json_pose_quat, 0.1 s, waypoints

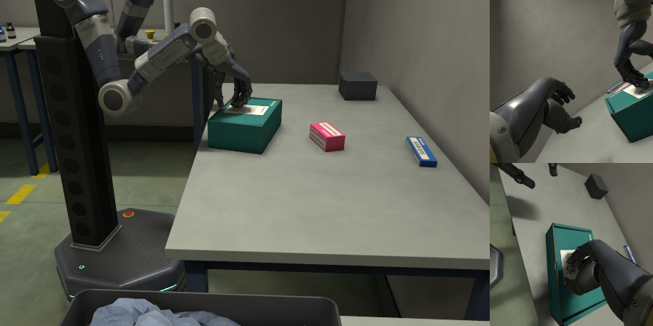R 462 -136 900, -8 -11 -99, 61 78 -13, 30, tips 15 24 124, 21 70 126, 5 69 126, -13 70 121, -28 72 109. L 401 52 954, 82 -4 -58, -58 3 -82, 40, tips 15 -19 125, 21 -74 125, 4 -74 125, -13 -75 122, -28 -77 109. Base. Camera 793 -1306 1299, -21 88 -44, 97 24 1
{"right": {"position": [0.462, -0.136, 0.900], "rotation": [0.022, -0.324, -0.944, 0.064], "gripper": 0.030, "thumb": [0.015, 0.024, 0.124], "index": [0.021, 0.070, 0.126], "middle": [0.005, 0.069, 0.126], "ring": [-0.013, 0.070, 0.121], "little": [-0.028, 0.072, 0.109]}, "left": {"position": [0.401, 0.052, 0.954], "rotation": [0.317, -0.610, 0.645, -0.334], "gripper": 0.040, "thumb": [0.015, -0.019, 0.125], "index": [0.021, -0.074, 0.125], "middle": [0.004, -0.074, 0.125], "ring": [-0.013, -0.075, 0.122], "little": [-0.028, -0.077, 0.109]}, "base": [0.000, 0.000, 0.000]}

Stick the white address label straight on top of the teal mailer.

{"right": {"position": [0.461, -0.142, 0.927], "rotation": [0.018, -0.320, -0.945, 0.061], "gripper": 0.031, "index": [0.021, 0.070, 0.125], "middle": [0.005, 0.070, 0.126], "ring": [-0.013, 0.070, 0.122], "little": [-0.028, 0.073, 0.109]}, "left": {"position": [0.401, 0.053, 0.954], "ring": [-0.013, -0.074, 0.122]}}
